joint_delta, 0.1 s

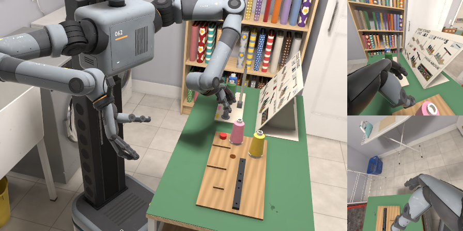R joints -44 85 39 133 -111 49 -40, 457 -288 292, 63 62 -46, 25 -73 -64, 96, tips 17 -13 122, 29 106 123, 6 107 125, -18 107 121. L joints 86 59 -111 118 -123 102 30, 434 281 150, 58 26 -77, 40 -91 -1, 59, tips 17 -9 124, 27 -84 125, 6 -85 125, -13 -40 66. Torso joints 726. Base. Camera 1055 -880 916, -53 66 -54, 76 65 4

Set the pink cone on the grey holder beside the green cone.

Ri500500500m500500500r500500500 L507448516472492499474500t500500500i500500500m500500500r500500500 B500500500
